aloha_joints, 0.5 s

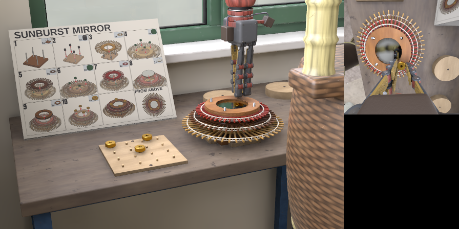R joints -12 17 44 97 0 22 -85, 499 103 111, 0 0 -100, 99 13 0, 23. Torso joints 320. Camera -647 569 474, 92 -23 -33, -25 -97 -3
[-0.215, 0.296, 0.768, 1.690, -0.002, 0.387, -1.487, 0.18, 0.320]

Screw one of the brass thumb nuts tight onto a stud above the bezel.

[-0.218, 0.296, 0.768, 1.692, -0.003, 0.382, -0.406, 0.13, 0.320]
